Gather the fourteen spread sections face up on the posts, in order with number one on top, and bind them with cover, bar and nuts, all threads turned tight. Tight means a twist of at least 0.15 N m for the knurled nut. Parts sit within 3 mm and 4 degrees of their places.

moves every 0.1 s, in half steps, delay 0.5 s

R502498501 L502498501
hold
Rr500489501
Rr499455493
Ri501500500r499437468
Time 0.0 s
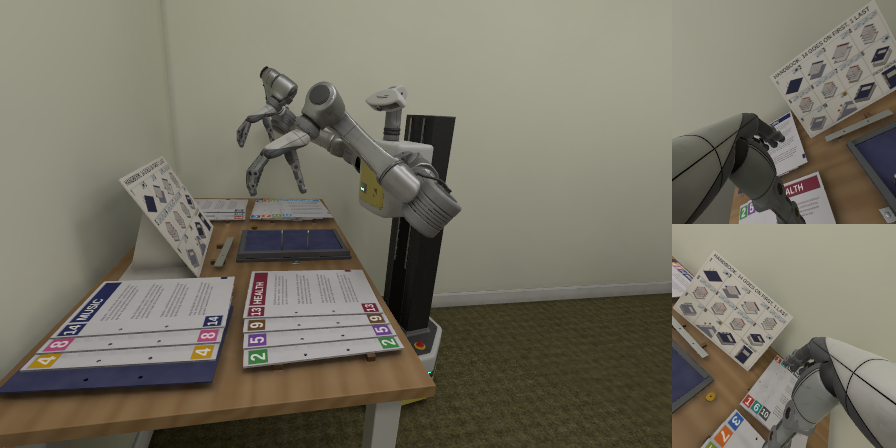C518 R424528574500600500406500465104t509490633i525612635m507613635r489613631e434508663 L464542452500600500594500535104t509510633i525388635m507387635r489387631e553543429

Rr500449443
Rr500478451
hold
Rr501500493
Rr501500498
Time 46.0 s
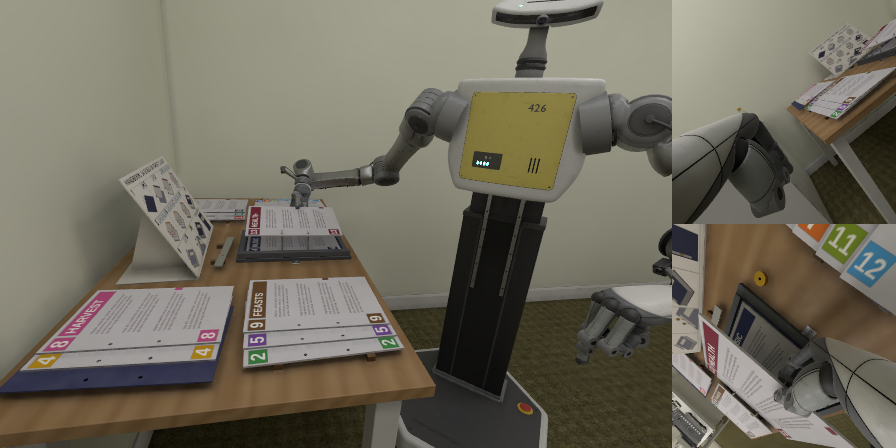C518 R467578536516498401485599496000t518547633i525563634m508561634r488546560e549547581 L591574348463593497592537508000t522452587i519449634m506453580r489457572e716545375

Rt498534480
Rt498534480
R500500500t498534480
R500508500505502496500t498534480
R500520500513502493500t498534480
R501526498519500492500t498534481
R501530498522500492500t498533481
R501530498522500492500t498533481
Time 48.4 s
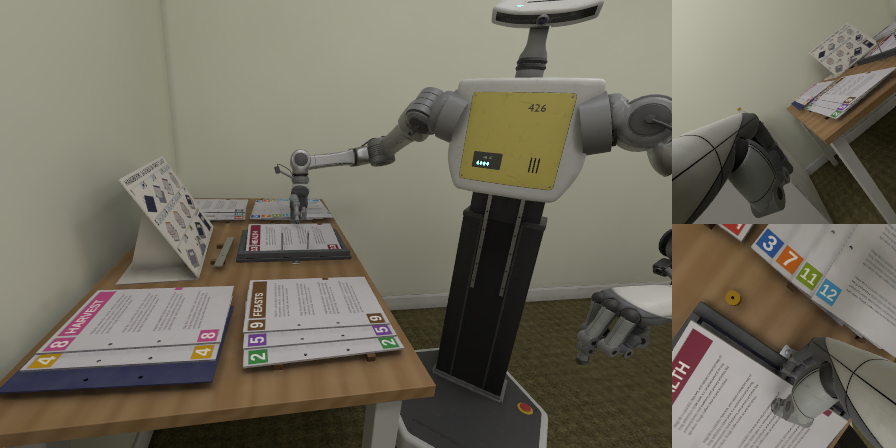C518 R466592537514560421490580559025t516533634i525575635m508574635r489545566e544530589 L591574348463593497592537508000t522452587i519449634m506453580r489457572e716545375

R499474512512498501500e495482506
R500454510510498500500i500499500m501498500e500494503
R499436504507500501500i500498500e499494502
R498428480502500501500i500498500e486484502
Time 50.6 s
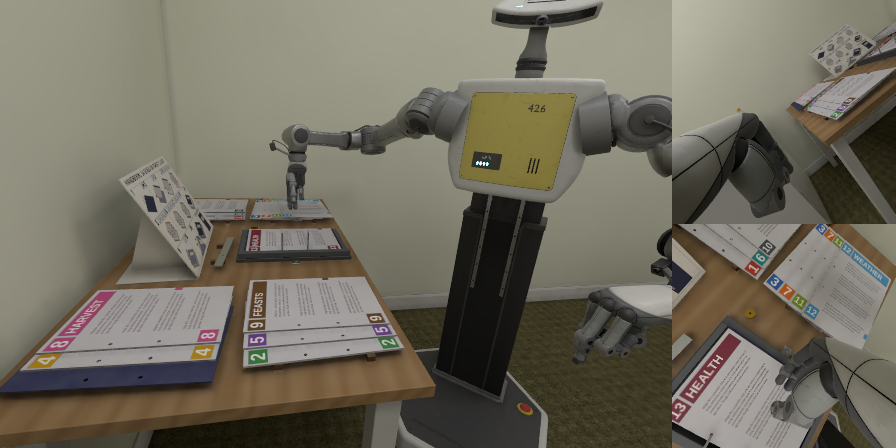C518 R463572532511573433489568572023t515531634i525570635m507570635r489544571e535520591 L589574348463593497592537507000t522452587i519449634m506453580r489457572e715545375

B510492448
B511491443
B512491438
B513490433
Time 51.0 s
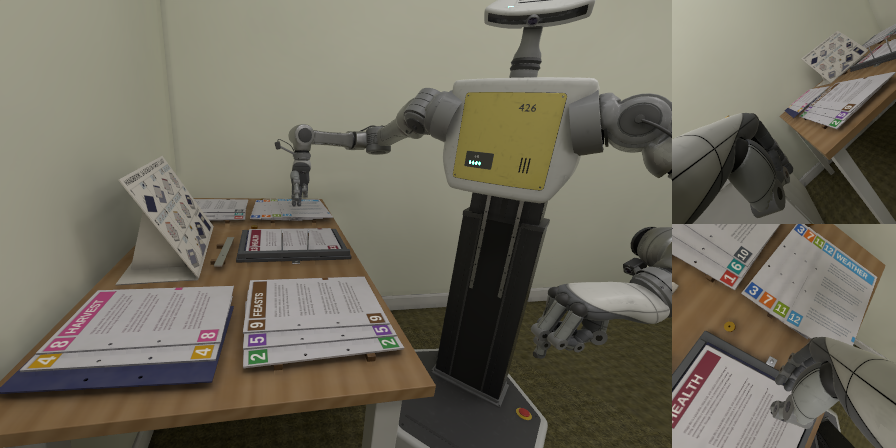C518 R465573545506573432495568573023t515531634i525570635m507570635r489544571e541520596 L574574350463593500593537498000t522452587i519449634m506453580r489457572e704545366

B513489429
B514489426
B515489423
B515488420
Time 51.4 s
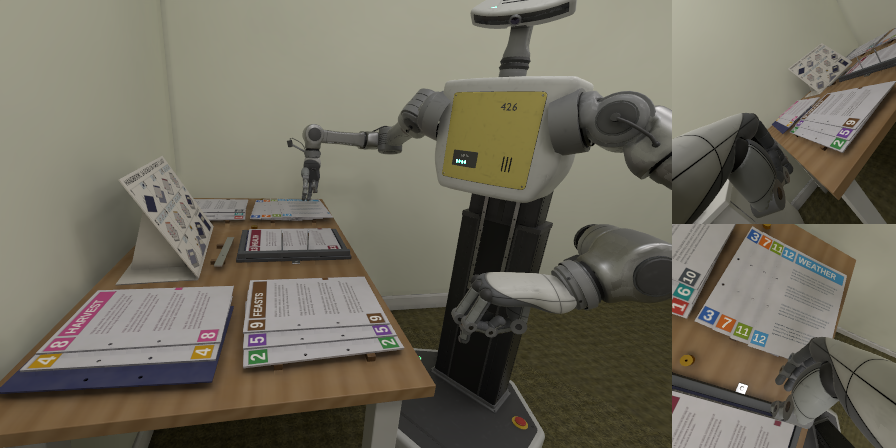C518 R472573568494573432507568573023t515531634i525570635m507570635r489544571e554520606 L548574358463593507591537483000t522452587i519449634m506453580r489457572e680545353

B515487419
R503500500 B515487417
B516488416
B516488416
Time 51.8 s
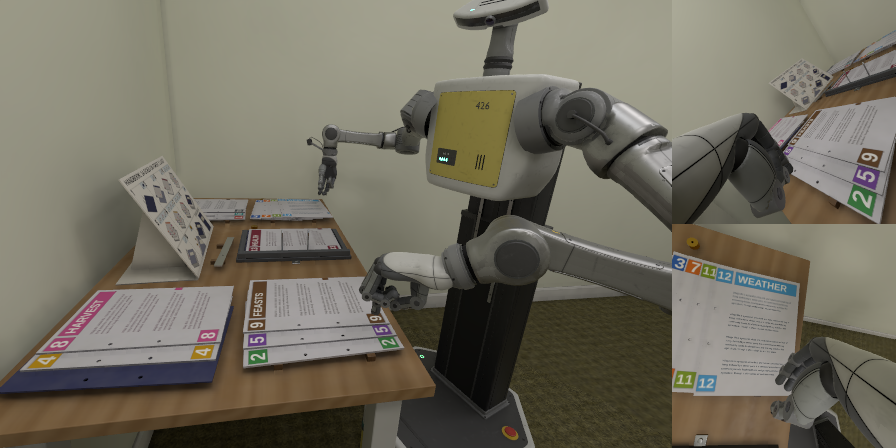C518 R487573596480573435523568570023t515531634i525570635m507570635r489544571e575520615 L515574375466593514585537464000t522452587i519449634m506453580r489457572e644545342

B516487417
B515487418
B515488419
B515489422
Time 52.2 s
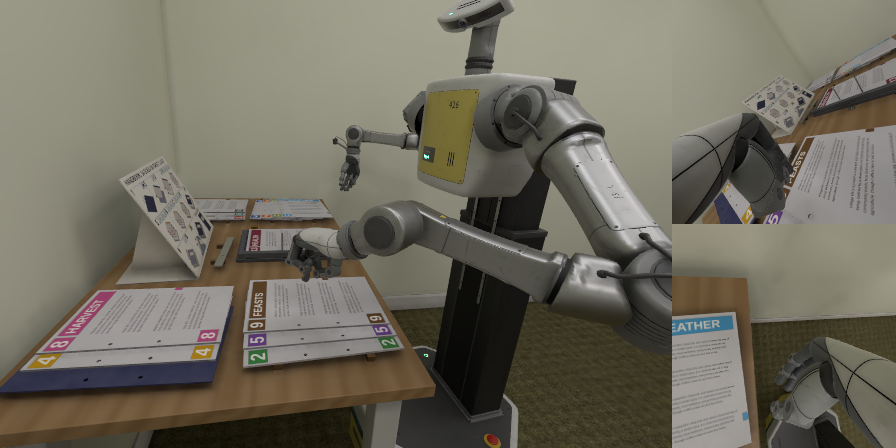C518 R511573623464573442540568562023t515531634i525570635m507570635r489544571e601520620 L483574402470593523574537443000t522452587i519449634m506453580r489457572e600545338

B514489425
B514489427
B513490432
B512491437
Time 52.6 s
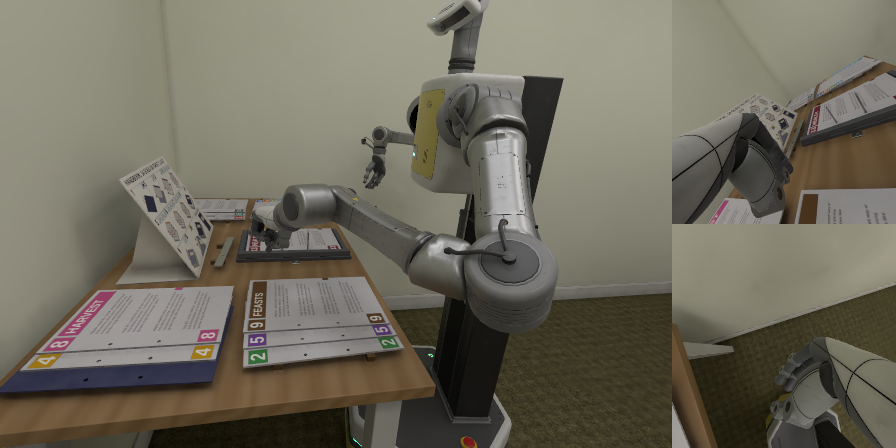C518 R537573642452573451552568552023t515531634i525570635m507570635r489544571e628520618 L461574432476593529559537429000t522452587i519449634m506453580r489457572e556545346

B511491441
B511492446
B510493452
B508494458
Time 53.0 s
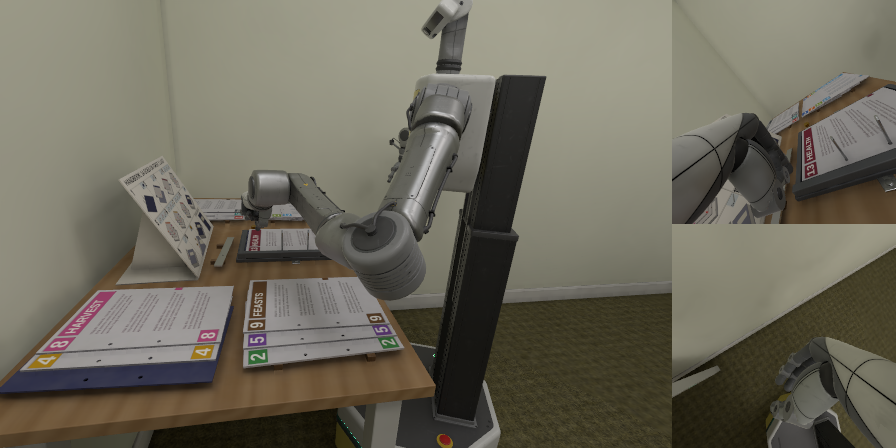C518 R572573655442573465564568536023t515531634i525570635m507570635r489544571e651520611 L445574472484593534539537416000t522452587i519449634m506453580r489457572e518545362

B507495464
B506496471
B504497478
B503498485
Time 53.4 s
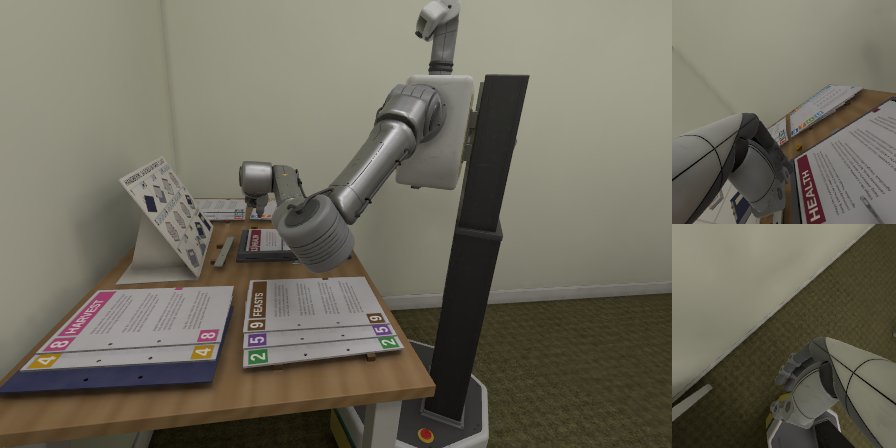C518 R598573659436573476569568525023t515531634i525570635m507570635r489544571e668520601 L440574501490593536524537410000t522452587i519449634m506453580r489457572e492545381

B502498491
hold
hold
hold
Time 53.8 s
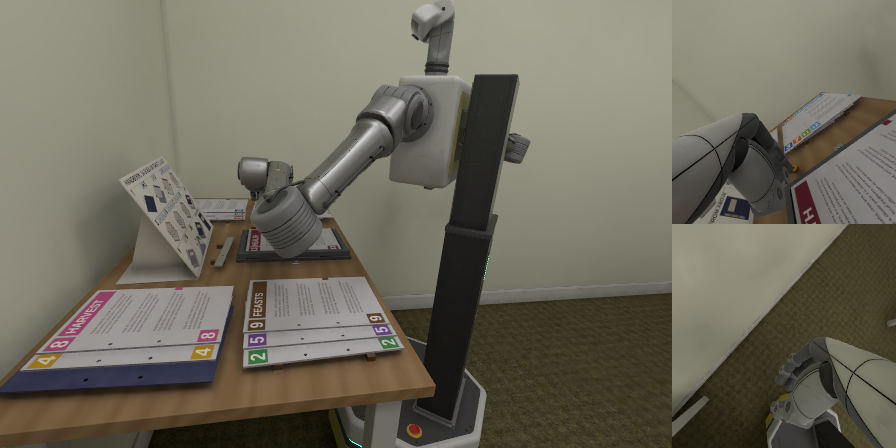C518 R612573660434573483571568518023t515531634i525570635m507570635r489544571e677520594 L440574518494593537515537408000t522452587i519449634m506453580r489457572e478545395

R476494489 L490498520
R448492482499500502500 L478496544
R424492477 L468494567
R411492471500500503500 L463494577500498500500
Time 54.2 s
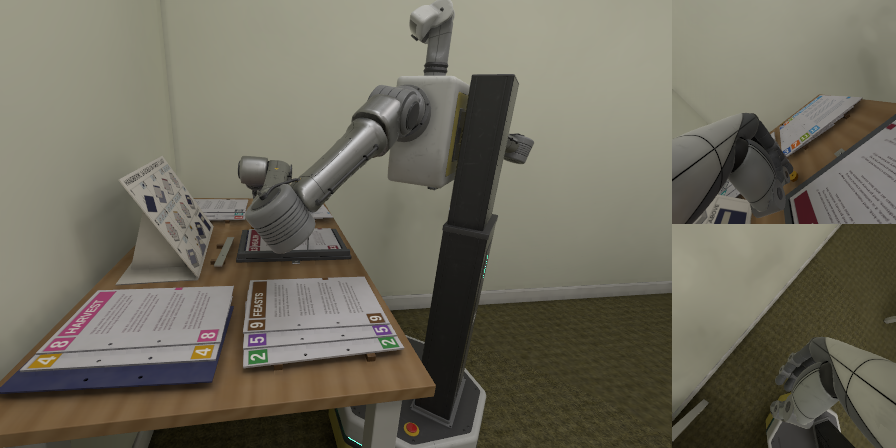C518 R616573660434573484572568516023t515531634i525570635m507570635r489544571e680520592 L440574523495593537513537408000t522452587i519449634m506453580r489457572e474545399

R406492467 L462496585
R406490465499500504500 L465496587
R407490463e462522549 L467496588
R404490463498500503500 L468498589502498501500
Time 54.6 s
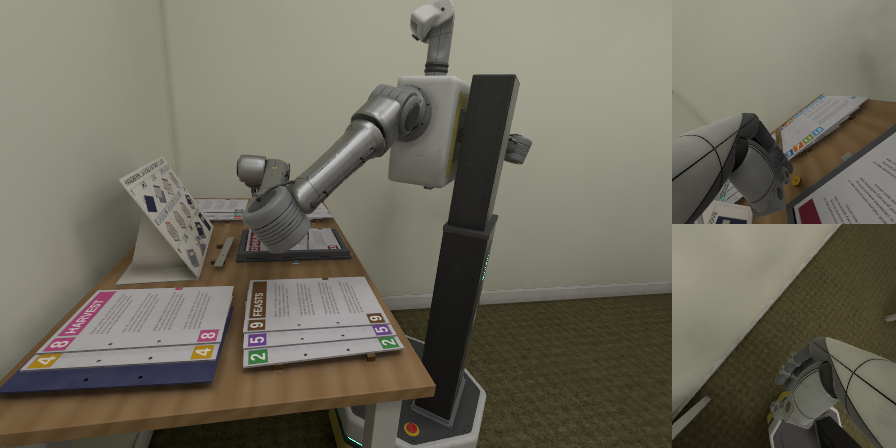C518 R608572657434573484571568516023t515531634i525570635m507570635r489544571e679521594 L437574529495593537513537408000t522452587i519449634m506453580r489457572e471547404

R404490463498500503500 L470502588
R404490463 L471504589
R406490462499500504500 L474508589
R406492462 L474510589
